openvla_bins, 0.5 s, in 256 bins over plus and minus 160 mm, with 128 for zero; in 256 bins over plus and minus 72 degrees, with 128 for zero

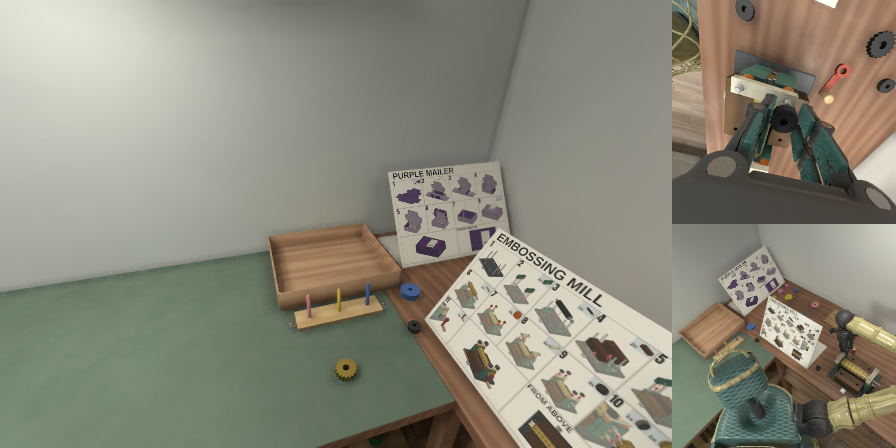R 563 337 238, 4 94 35, 96 -13 26, 31. Base. Camera 597, 0 -88 -47

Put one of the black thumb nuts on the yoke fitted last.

126 129 137 127 128 127 50 128 128 128
